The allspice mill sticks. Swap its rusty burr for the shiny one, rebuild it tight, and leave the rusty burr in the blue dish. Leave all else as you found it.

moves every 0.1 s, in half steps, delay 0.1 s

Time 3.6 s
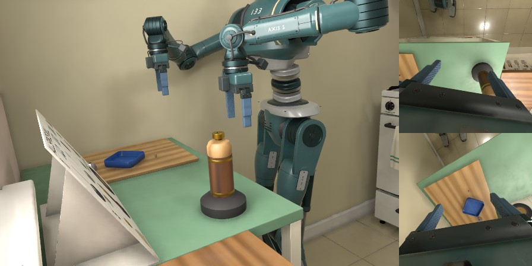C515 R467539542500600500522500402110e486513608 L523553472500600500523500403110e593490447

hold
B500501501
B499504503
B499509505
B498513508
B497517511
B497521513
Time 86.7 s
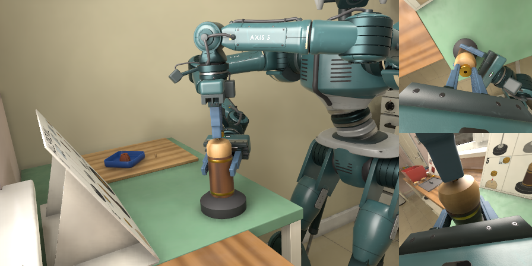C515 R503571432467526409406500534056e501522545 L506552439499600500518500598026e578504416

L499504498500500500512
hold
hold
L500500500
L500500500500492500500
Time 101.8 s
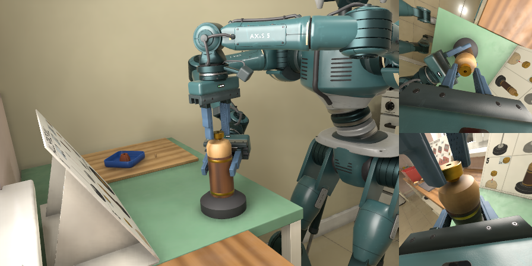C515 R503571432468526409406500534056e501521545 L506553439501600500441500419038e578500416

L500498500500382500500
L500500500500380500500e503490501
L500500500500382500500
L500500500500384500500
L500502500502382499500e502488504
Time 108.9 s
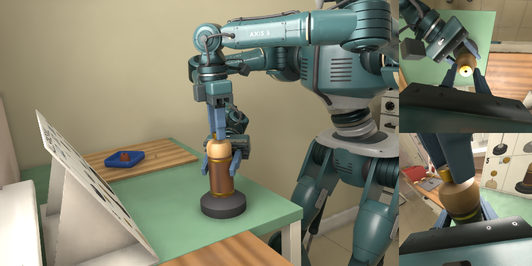C515 R503571432468526409406500534056e501522545 L506553439500600500547500412038e578498417

L499502498500382500500
L500500500500382500500e502484504
L500500500500382500500
L500500500500382500500
L498500501500390500500e500490504
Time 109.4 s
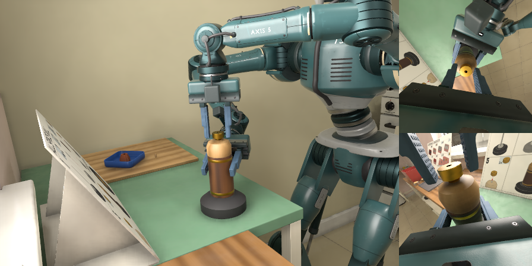C515 R503571432468526409406500534056e501522545 L506553439500600500600500503038e579494418

L499500498500432500500
L500500500500476500500
hold
hold
L500500500500500500474
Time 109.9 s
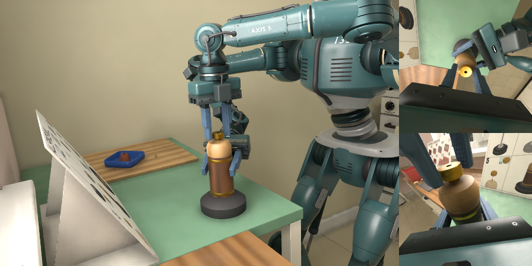C515 R503571432468526409406500534056e501522545 L506553439499600500590501543038e579493418

hold
hold
hold
L497500499500508500500
L499500498500550500500
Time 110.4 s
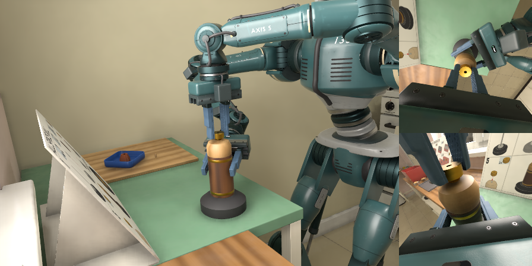C515 R503571432467526409406500534056e501522545 L506553439499600500591500541027e579494418

L499500498500594500500e499506498
L499500498500612500500
L497500499500616500500
L497500499500616500500e497512499
L497500499500616500500
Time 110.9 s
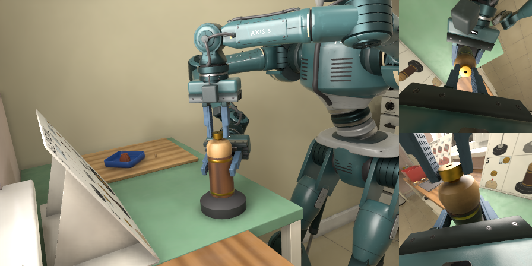C515 R503571432467526409406500534056e501522545 L506553439500600500579500438027e578497417

L497500499501616502500e498510496
L497500499501618502500
L497500499501616502500e497506499
L497500499501616502500
L497500499501618502500
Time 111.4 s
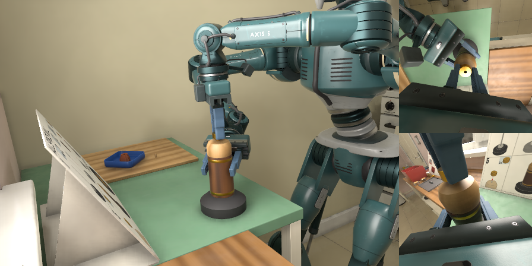C515 R503571432467526409406500534056e501522545 L507553439501600500492500400027e578499417

L497500499501618502500e496510497
L496500500502616499500
L496500500502616499500e499504503
L498500501501618502500
L498500501501618502500
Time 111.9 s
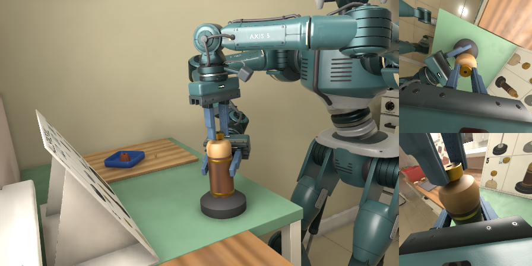C515 R503571432467526409406500534056e501522545 L506553439500600499404500471027e578501416

L498500501501618502500e498508496
L498500501501618502500
L498500501500618500500
L498500501500620500500e500504500
L498500501502620499500
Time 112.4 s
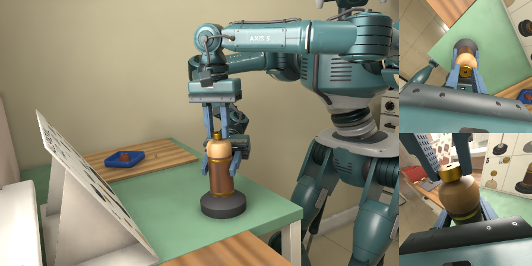C515 R503571432467526409406500534056e501522545 L506553439500600499431501572027e578503416

L498500501502616499500
L500500500501598502500e501500497
L500500500501582502500
L500500500500576500500
L500500500500568500500
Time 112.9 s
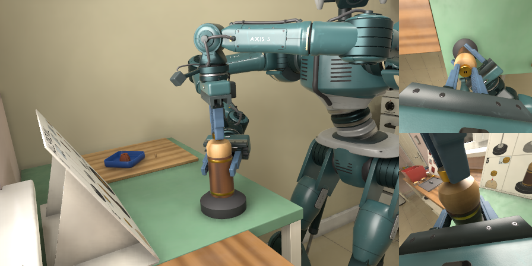C515 R503571432467526409406500534056e501522545 L506553439500600500499500600027e578505415

L500500500500542500500
hold
L499500498500506500500
hold
hold
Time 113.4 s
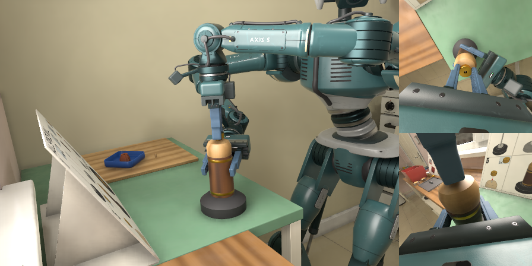C515 R503571432467526409406500534056e501522545 L506553439500600500516500599026e578505415

R503506501500500500529 L499500498500502500527
hold
hold
R500498500 L501500502500502500500
hold
hold
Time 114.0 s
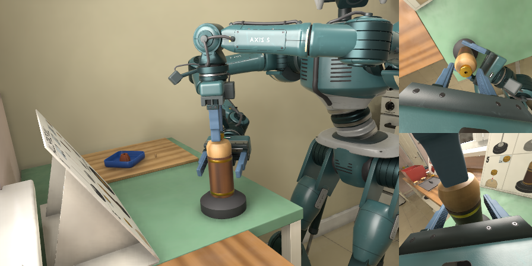C515 R503572432468526409406500534085e501522545 L506553439500600500518500598054e578505415

R499498503 L500498500
R505494515 L502478499
R512486534 L503456501500500500526
R519478555 L509444505e504468505
R524474568 L518442509e511464499
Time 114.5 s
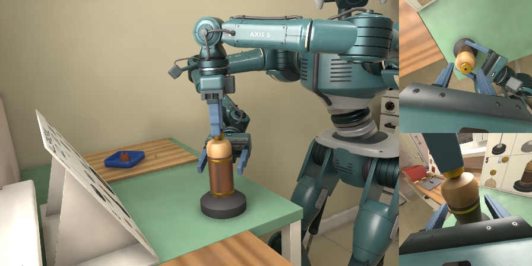C515 R506569439467526409406500534085e500520551 L507545439499600500518500598065e578501416

R527472576 L535452519
R526470574 L550464527
R521476559e500476551 L554476525
R515484541 L545482521
R508492521 L526492512
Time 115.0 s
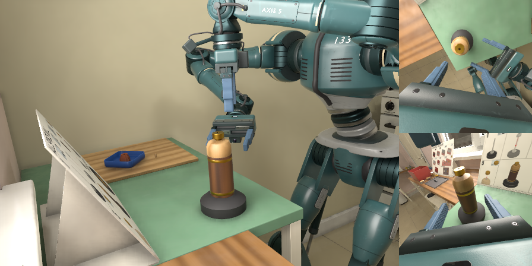C515 R512563455467526409406500534085e500514566 L517536445499600500518500598080e584496411

hold
hold
R500502500
hold
hold
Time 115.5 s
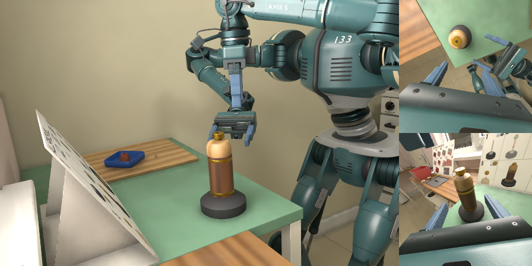C515 R512562457467526409406500534085e500514567 L519536446500600500517500598080e585496410

L500500500
hold
hold
hold
hold
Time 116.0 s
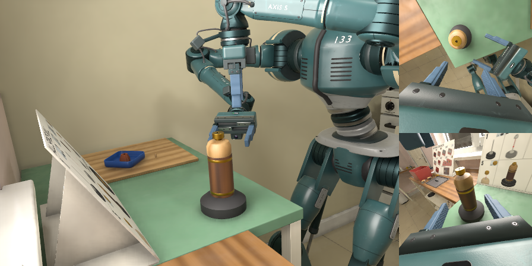C515 R512562457467526409406500534085e500514567 L519536446500600500518500598080e585496411

hold
hold
hold
hold
hold
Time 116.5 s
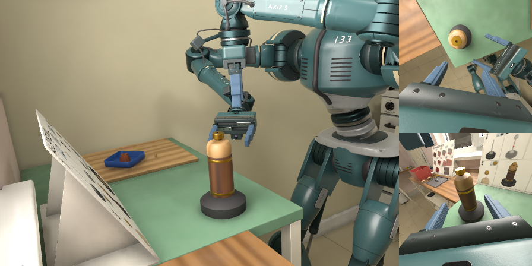C515 R512562457467526409406500534085e500514567 L519536446500600500518500598080e585496411

done
